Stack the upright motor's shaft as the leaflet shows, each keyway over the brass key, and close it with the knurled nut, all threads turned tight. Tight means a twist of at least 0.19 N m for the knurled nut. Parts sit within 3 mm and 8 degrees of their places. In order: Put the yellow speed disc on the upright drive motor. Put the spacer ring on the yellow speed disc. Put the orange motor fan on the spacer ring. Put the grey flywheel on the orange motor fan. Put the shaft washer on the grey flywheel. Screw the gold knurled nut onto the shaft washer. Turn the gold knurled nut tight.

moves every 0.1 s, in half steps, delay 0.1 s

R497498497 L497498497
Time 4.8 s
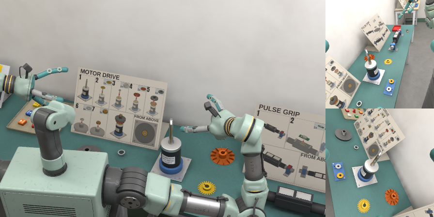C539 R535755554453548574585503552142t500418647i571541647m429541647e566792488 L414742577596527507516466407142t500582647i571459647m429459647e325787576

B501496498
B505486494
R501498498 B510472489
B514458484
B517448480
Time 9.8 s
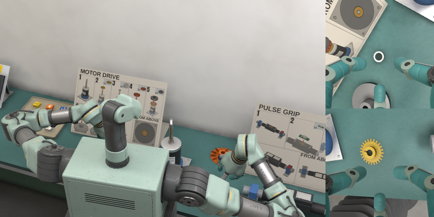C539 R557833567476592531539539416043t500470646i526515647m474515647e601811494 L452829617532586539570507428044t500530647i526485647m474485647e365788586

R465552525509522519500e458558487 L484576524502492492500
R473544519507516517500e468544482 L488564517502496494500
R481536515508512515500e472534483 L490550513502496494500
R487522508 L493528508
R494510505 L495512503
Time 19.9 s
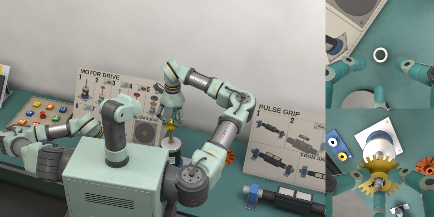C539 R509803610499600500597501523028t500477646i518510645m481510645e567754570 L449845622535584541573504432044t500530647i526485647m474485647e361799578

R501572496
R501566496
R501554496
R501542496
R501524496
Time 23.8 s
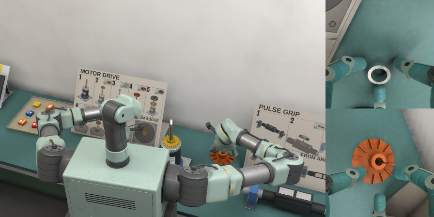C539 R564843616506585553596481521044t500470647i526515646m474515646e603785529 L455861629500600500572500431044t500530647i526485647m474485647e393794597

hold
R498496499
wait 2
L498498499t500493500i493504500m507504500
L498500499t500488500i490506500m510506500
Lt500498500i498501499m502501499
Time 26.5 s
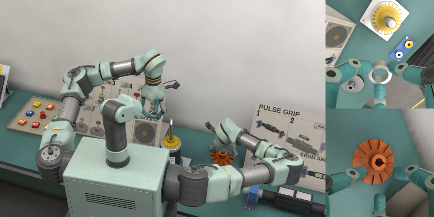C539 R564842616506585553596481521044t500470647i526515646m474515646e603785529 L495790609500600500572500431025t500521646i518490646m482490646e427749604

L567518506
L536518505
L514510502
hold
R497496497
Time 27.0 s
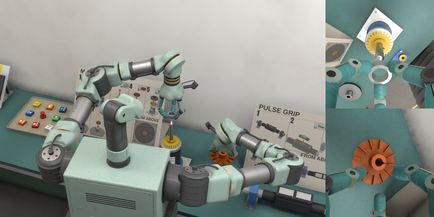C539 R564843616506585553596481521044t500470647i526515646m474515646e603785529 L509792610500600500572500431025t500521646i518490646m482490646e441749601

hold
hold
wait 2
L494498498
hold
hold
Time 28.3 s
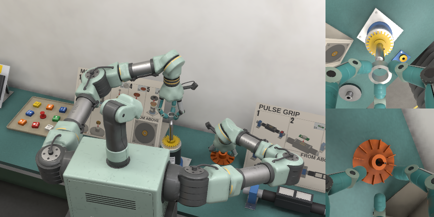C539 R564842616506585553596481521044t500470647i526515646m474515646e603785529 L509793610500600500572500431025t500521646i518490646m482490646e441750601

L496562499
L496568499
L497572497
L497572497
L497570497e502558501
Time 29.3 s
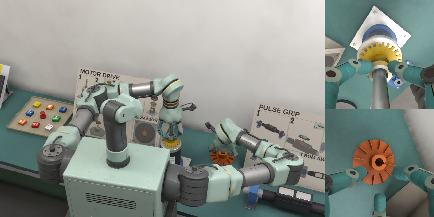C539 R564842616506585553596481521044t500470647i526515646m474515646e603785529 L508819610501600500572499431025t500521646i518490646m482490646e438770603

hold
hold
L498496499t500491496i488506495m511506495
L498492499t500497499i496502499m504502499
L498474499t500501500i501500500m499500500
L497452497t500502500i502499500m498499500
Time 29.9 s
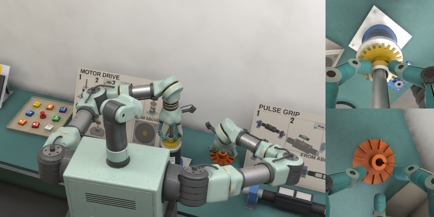C539 R563843616506585553596481521044t500470647i526515646m474515646e603785529 L508821610501600500572500431026t500522646i518490646m482490646e438771603

L497414497t500503500i502499500m498499500
L497384497t500504500i503498500m497498500
L497372497501500498500t500505500i505497500m495497500
L492380493504500493500t500504500m495497500e495426496
L469406486516496482500i503498500e450464507
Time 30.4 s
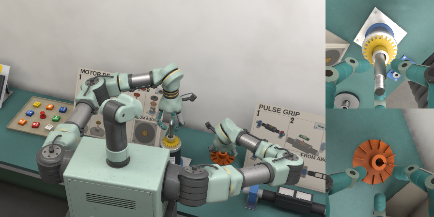C539 R563842616506585553596481521044t500470647i526515646m474515646e603785529 L508804610501600500572499431036t500527646i522487646m478487646e439758602

L443428480530494470500e409502518
L413458477540490460500t500501500i501499500
R494496498501500498500 L388484478543488457500
R497498503494500500500 L371510485542484459500
R502502520474500502500 L359536494534482466500e325562489
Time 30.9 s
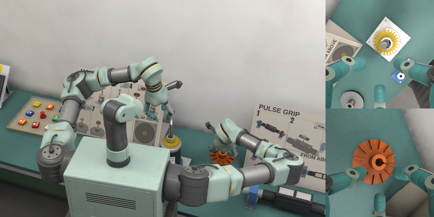C539 R563842616506585553596480521044t500470647i526515646m474515646e603785529 L497790607521596521575498434043t500530646i526485646m474485646e420757605

R505508537453500504500 L361554503522480477500
R504516547439500506500 L371564510510482488500
R503522549434500509500 L386564517502484494500
R501534542439502508500 L391568520498484499500
R501550532450502507500 L384576523495482503500
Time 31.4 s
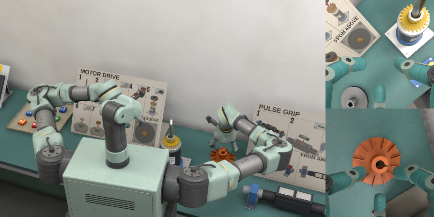C539 R564846622503597525596490525044t500470647i526515646m474515646e594781545 L470800608532586539583495444044t500530646i526485646m474485646e387770600

R500558519465500504500 L375584524492482504500
R500556508 L369588524494482506500
R500542500494500500500 L368590522496482505500
R499524497 L366588519501484504500
L369586516504486501500
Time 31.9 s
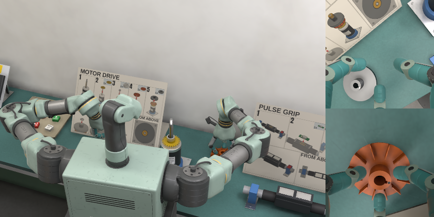C539 R564857626500600500597500526044t500470647i526515646m474515646e581783558 L445818614525588539589495455044t500530646i526485646m474485646e362780586

L372582513508486500500
R501498498 L388572511508488500500
L407560509508492502500
L436540505506494502500
L466522502
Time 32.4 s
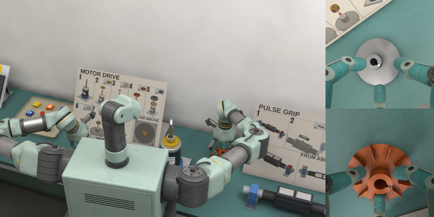C539 R564858626500600500597500526044t500470647i526515646m474515646e581784558 L420834617520587545593497463044t500530646i526485646m474485646e343783565

L487508500502498501500
hold
hold
L501496496
hold
hold
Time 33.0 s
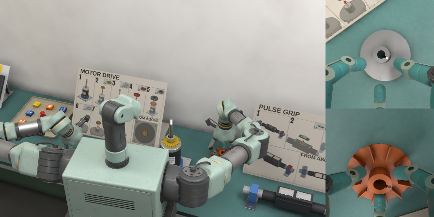C539 R564858626500600500597500526044t500470647i526515646m474515646e581784559 L415838618519586546594498465044t500530646i526485646m474485646e340783561

R503496497 L503496497
R503498497 L505496497
hold
R501498496
hold
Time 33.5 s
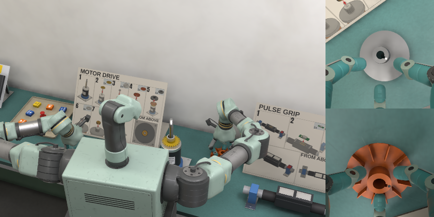C539 R565858626500600500597500526044t500470647i526515646m474515646e581784558 L416837617519586546594498465044t500530646i526485646m474485646e340783561

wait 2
Rt500507500i495497500m505497500
Rt500512500i490494500m510494500
Rt500506500i495497500m505497500
Rt500505498i493496497m507496497
Rt500510495i486492493m514492493
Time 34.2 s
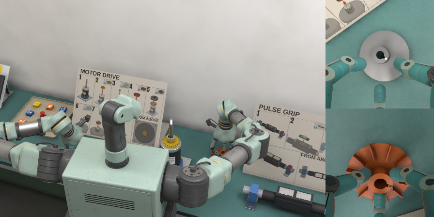C539 R565858626500600500597500526031t500478647i521512647m479512647e581784558 L416837617519586546594498465044t500530646i526485646m474485646e340783561

Rt500516492i480489489m520488489
R501490498t500515493
R499474497m519489490
R495450496500504500500
R485420493500514500500
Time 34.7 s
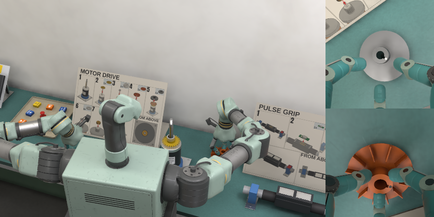C539 R565857626500600500597500526028t500479646i519511646m480511646e581784558 L416837617519586546594498465044t500530646i526485646m474485646e340783561

R473394487500530500500
R459370483500552500500
R446360479500570500500
R440358477498584499500
R440366477498592499500e492444512
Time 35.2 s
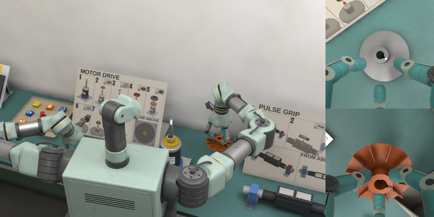C539 R557834624500600501600500495028t500479646i519511646m480511646e584772558 L416837617519586546594498465044t500530646i526485646m474485646e340783561

R443374480499594502500e484450516
R445382481499596502500t500513494m520490489e483454514
R447388481499594502500e481456515
R448396480498596499500e475458519 Le504510501
R448400480498596499500
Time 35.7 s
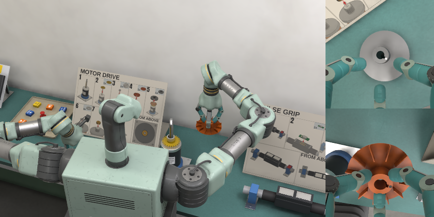C539 R546808620500600500575500434028t500479646i520511646m480511646e582761560 L416837617519586546594498465044t500530646i526485646m474485646e340783561

R445406481500596500500
R443412480500594500500
R439418479500594500500
R436428478500594500500e462456520
R429438478500596500500e461458519
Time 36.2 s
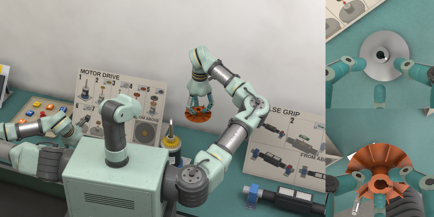C539 R534790616500600500516500401028t500479646i520511646m480511646e577752563 L416837617519586546593498465044t500530646i526485646m474485646e340784561

R422452476500594500500e455466524
R413472475499590502500e451484529
R410496474499578502500e450504533
R417520478499562502500e454520532
R434536482500540500500e468526523
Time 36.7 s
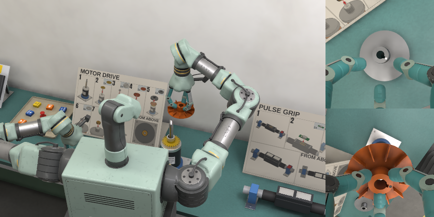C539 R516784612500600500455500411028t500479646i520511646m480511646e568747568 L416837617519586546594498465044t500530646i526485646m474485646e340784561

R456536486500522500500i480492490m519490490
R478524491
R492510493499504502500
hold
hold
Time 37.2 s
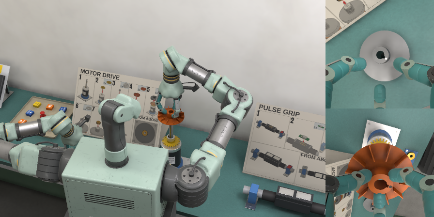C539 R509789610500600500443500418028t500479646i519511646m480511646e564751571 L416837617519586546594498465044t500530646i526485646m474485646e340784561

hold
R503508497
R505520497
R505542497
R503556497
R503570499
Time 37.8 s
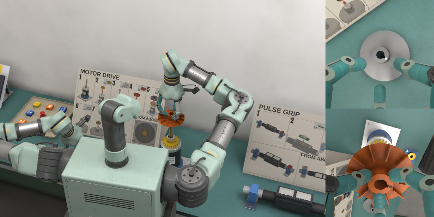C539 R509792610500600500442500418028t500479646i519511646m480511646e565753571 L416837617519586546594498465044t500530646i526485646m474485646e340784561

R503576499
R501578496
R501574496
R501562496
R501546496
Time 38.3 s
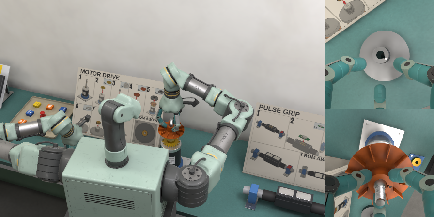C539 R509808610500600500442499418028t500479646i519511646m480511646e566765571 L416837617519586546594498465044t500530646i526485646m474485646e340784561

R501526496
R501512496
hold
hold
hold
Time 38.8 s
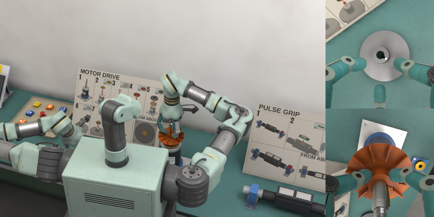C539 R509815610500600500442500418028t500479646i519511646m480511646e566769571 L416837617519586546594498465044t500530646i526485646m474485646e340784561

R503496497t500510496i485493493m516493493
R503492497t500503499i495497498m505498498
R501474496t500499500i501500500m499500500
R501450498t500498500i502501500m499501500
R501418498t500497500i503502500m498501500
R501394496503500499500t500496500i503502500m497502500
R499390489513504500500t500495500i503502500m497502500
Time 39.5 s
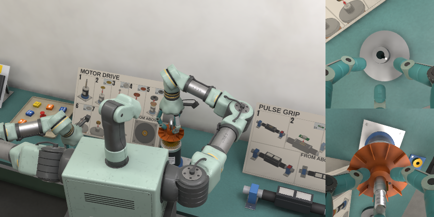C539 R509806610500600500442500418035t500476646i522513646m477512646e566765571 L416837617519586546594498465044t500530646i526485646m474485646e340784561

R494400477529506503500t500496500i503502500e514460490 L502498501497500503500
R484424457550516509500m499501500e531490480 L507502513480500511500
R472444437564526518500m499501500e543514476 L514508528459500519500
R459478416561538532500t500499500e541536477 L522524543440500525500
R449512407545544545500e528564486 L527540548428500528500
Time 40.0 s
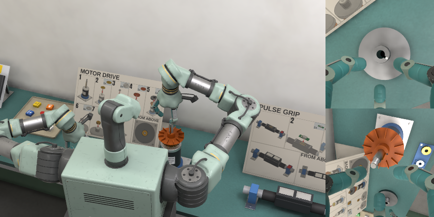C539 R506789604496596528434519427043t500471646i525515646m475514646e570756568 L416839620514593535594499465044t500530646i526485646m474485646e344785566

R443556407514546557500e513608492 L524558539438500525500
R443592415483542560500e501650490 L516570524457500518500
R447618429463538558500e492680479 L505568510478500510500
R453630441455532551500 L501558503
R459640450457528543500 L499536497
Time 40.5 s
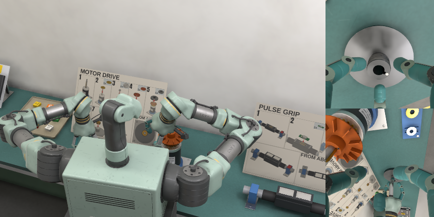C539 R494804587472589534413490453044t500470646i526515646m474515646e573778566 L419852626500600500594500465044t500530646i526485646m474485646e362788584

R465644458463526537500
R471644466477524528500
R475636471485522521500e502622413
R480618477493518515500e505588424
R485594481497512510500e502562440
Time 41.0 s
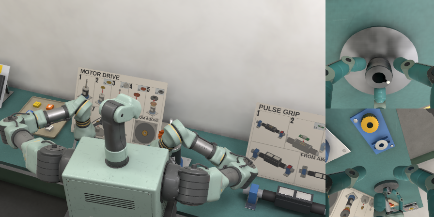C539 R486833579456587522411462473044t500470646i526515646m474515646e571813551 L419856626500600500594500465044t500530646i526485646m474485646e363790584

R490558486e499540462
R496528492e498520480
R499506497500502500500
hold
hold
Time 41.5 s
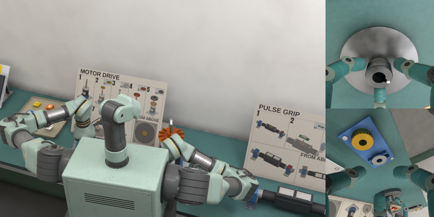C539 R485843578454586523412459478044t500470646i526515646m474515646e572821543 L419856626500600500594500465044t500530646i526485646m474485646e363790584

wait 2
Lt500497500i497502500m503501500
Lt500489500i490506500m510505500
L503498499t500488500i490506500m510506500
Li493504500m507504500
Lt500494496i489506494m510506494
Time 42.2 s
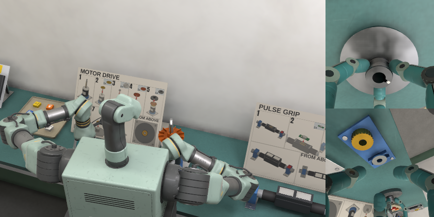C539 R484843578455586523411459478044t500470646i526515646m474515646e572821543 L419856626500600500594500465031t500523647i521488648m479488647e363790584

Lt500485490i477513485m523513485
L501498498t500480488i473516481m527516481
L503482497t500483492i477513486m523513486
L506462495t500484492i478512487
L521432494500502500500i477513486
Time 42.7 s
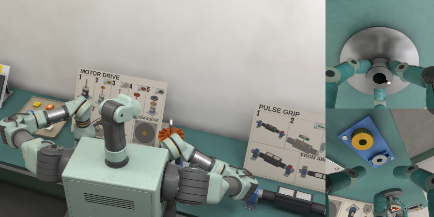C539 R484843578455586523411459478044t500470646i526515646m474515646e572821543 L419856626500600500594500465029t500522645i519489646m480489646e363790584

L538400493502504501500t500481490i475514484m526514484
L560380487502508501500t500478489i472516481m529515481
L579366483502512501500t500477487i470517479m530516479
L590366480500514500500
L598368480500516500500
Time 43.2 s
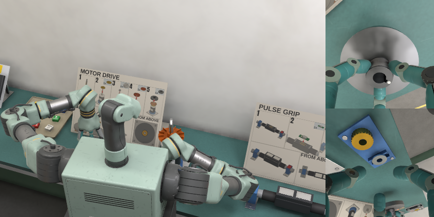C539 R484843578455586523411459478044t500470646i526515646m474515646e572821543 L427839624500600500592500461028t500522645i519489646m481489646e366782589

L601376479500518500500
R501498496 L601378479500520500500
L601380477500520500500
L601380477500520500500
L603382478500520500500e599432531
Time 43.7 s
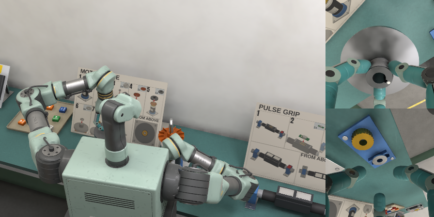C539 R485843578455586523411459478044t500470646i526515646m474515646e572821543 L447815621500600500586500450028t500521645i519489646m481489646e382768599

L605384478500522500500e605430525
L608388477500524500500e610428517
L610392476500524500500e610424509
L615398473500524500500e617422501
L620406472500524500500e619428493
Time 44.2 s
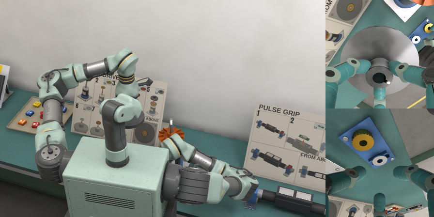C539 R485844578455586523411459478044t500470646i526515646m474515646e572821543 L469794617500600500577500437028t500521645i519489646m481489646e403753604

L628424471500522500500e630438486
L633444470500522500500e634450479
L628476471500518500500e624478478
L615504475503514499500e611500480
L588522479e586516485
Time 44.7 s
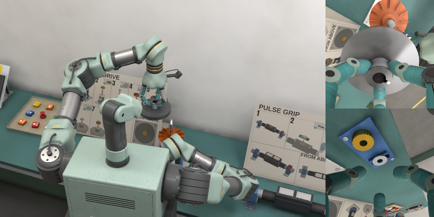C539 R485843578454586523411459478044t500470646i526515646m474515646e572821543 L496781612499600499566500425028t500521645i520489646m481488646e430741601

L559528485e557524491
L530518491e531520495
L510506495t500478488i470516479e513512498
Le505500497
hold
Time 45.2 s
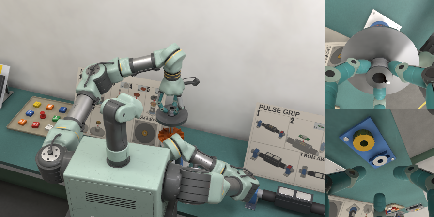C539 R485843578454586523412459478044t500470646i526515646m474515646e572821543 L509786610500600500564500423028t500521645i519489646m481488646e442745600

hold
hold
L495500494
L495514494502498501500
L494536494
